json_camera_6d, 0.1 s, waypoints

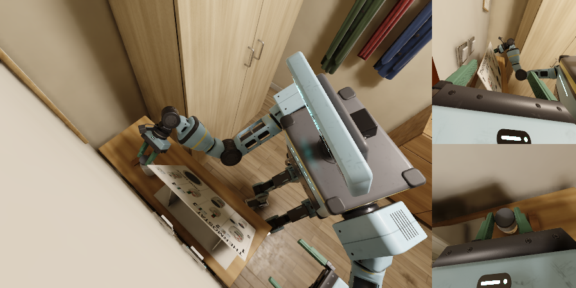R -292 59 845, -57 77 27, -71 -63 31, 43. L 182 295 518, -69 -62 38, 72 -60 34, 110. Base. Camera 921, 6 -49 -87
{"right": {"position": [-0.292, 0.059, 0.845], "rotation": [-0.410, 0.019, -0.912, -0.712, -0.632, 0.307], "gripper": 0.043}, "left": {"position": [0.182, 0.295, 0.518], "rotation": [-0.018, -0.508, -0.861, 0.724, -0.601, 0.340], "gripper": 0.110}, "base": [0.000, 0.000, 0.000]}

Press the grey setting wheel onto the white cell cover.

{"right": {"position": [-0.292, 0.065, 0.853], "rotation": [-0.411, 0.018, -0.912, -0.712, -0.630, 0.309], "gripper": 0.033}, "left": {"position": [0.182, 0.295, 0.518], "rotation": [-0.018, -0.508, -0.861, 0.724, -0.601, 0.340], "gripper": 0.110}, "base": [0.000, 0.001, 0.001]}
